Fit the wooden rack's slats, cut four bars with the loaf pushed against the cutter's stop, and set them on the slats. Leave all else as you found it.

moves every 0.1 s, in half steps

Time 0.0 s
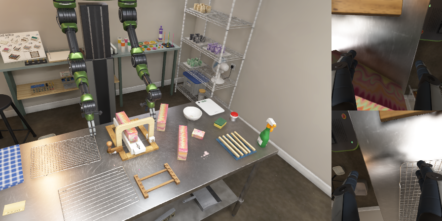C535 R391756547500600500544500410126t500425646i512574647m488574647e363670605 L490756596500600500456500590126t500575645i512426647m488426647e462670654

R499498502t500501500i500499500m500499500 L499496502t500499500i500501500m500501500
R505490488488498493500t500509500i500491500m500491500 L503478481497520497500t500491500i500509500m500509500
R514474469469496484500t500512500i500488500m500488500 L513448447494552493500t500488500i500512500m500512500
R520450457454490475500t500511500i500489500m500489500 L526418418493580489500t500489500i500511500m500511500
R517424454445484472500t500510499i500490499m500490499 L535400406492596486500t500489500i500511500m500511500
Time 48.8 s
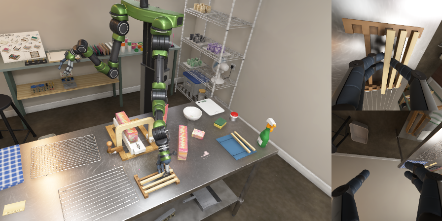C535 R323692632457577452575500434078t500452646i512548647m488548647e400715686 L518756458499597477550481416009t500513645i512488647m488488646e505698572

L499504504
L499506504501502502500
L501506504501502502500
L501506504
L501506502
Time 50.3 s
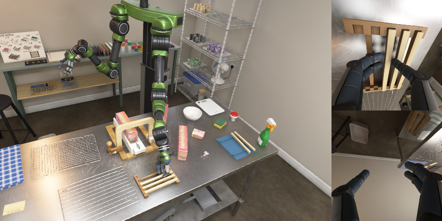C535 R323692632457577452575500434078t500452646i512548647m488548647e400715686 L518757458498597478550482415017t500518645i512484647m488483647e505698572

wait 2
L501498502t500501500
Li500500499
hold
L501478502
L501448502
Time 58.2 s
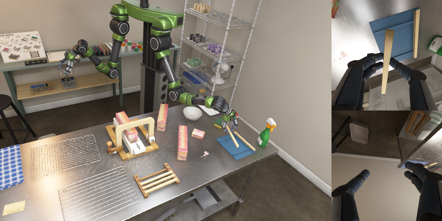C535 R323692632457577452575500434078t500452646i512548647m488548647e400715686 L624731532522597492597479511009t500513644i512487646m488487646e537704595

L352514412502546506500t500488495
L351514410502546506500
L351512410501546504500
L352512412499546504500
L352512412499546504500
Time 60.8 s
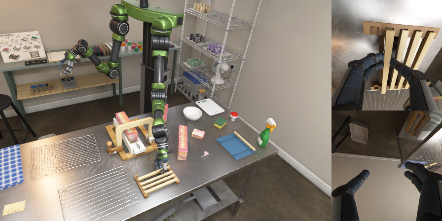C535 R323692632457577452575500434078t500452646i512548647m488548647e400715686 L515756464495599485549490413009t500513645i512487646m488488646e505700574

L503500503
hold
L502502501
L501502502
L501504502
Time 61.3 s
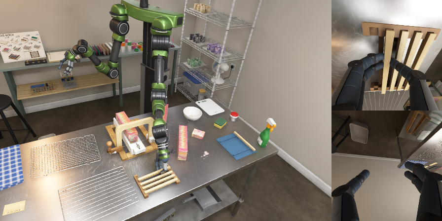C535 R323692632457577452575500434078t500452646i512548647m488548647e400715686 L515757464495599485549490413009t500513645i512487646m488488646e505700574

L501504504
L501504504t500491497i500509497m500510496
L499502504t500497499i500503499m500504499
Lt500501500i500499500m500499500
L497496505t500502500i500498500m500498500
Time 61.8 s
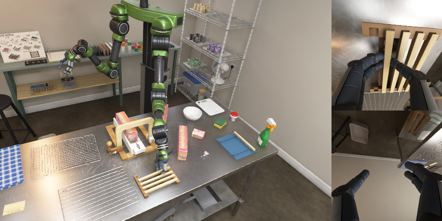C535 R323692632457577452575500434078t500452646i512548647m488548647e400715686 L515758464495599485549489413011t500515645i512486646m488487647e505700574

L498494507t500503500i500497500m500497500
L498488507
L499484504
L499484502
hold
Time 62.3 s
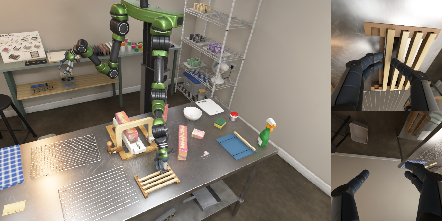C535 R323692632457577452575500434078t500452646i512548647m488548647e400715686 L515756464495599485549489413016t500517645i512484646m488484647e505700575

Li500499500m500498500
Lt500501500
L501498504i500499500
Li500499500
Lt500501500
hold
hold
L501496504
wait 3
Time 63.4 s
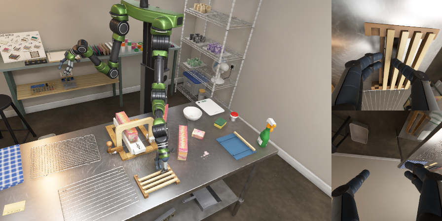C535 R323692632457577452575500434078t500452646i512548647m488548647e400715686 L515756465495599485549489413020t500519645i512482646m488482647e505700575

L499466504
L501434504
L506410507498498501500
L516408514500494500500
L538422527500488500500
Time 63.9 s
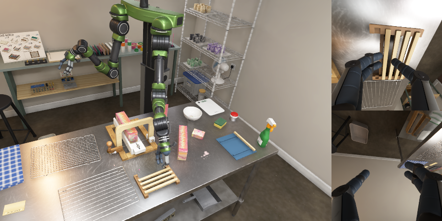C535 R323692632457577452575500434078t500452646i512548647m488548647e400715686 L516744465495599484550489414020t500519645i512482646m488482647e505700575

L563440543500480500500
L595462561499470498500
L620478577499462496500
L638490587499458496500
L645494593499456496500
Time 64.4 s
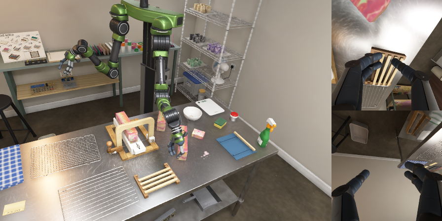C535 R323692632457577452575500434078t500452646i512548647m488548647e400715686 L538736479500599483569488428020t500519645i512482646m488482647e510705582

L646496595499454496500
L646498595501454496500
L646498595501454496500
L648498595500454494500
L648498595498454494500
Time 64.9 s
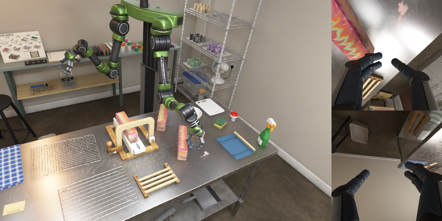C535 R323692632457577452575500434078t500452646i512548647m488548647e400715686 L568736497508598484588486454020t500519645i512482646m488482647e517708591

L648498595498454494500
L648498595499454496500
L648498595501454496500
L648498595501454496500
L648498595500454494500
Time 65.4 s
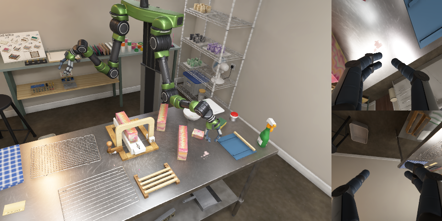C535 R323692632457577452575500434078t500452646i512548647m488548647e400715686 L599736516515598487597483484020t500519645i512482646m488482647e525708595

L648498595498454494500
L648498595498454494500
L648496595498454494500
L648498595499454496500
L648498595501454496500
